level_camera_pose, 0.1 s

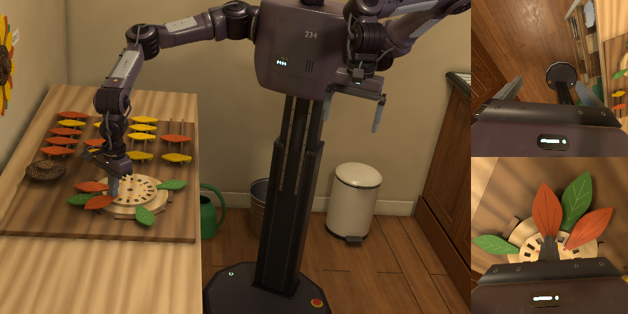R -265 920 1470, 0 100 0, -75 0 66, 0. L 336 559 1305, 0 100 0, -93 0 37, 110. Base. Camera 980, 5 46 88, 99 -10 0
R434730617500600500425500566000 L584640576500600500407500537110 B500500500

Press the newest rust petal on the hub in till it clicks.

R434730618500600500426500567040 L583640576500600500407500537110
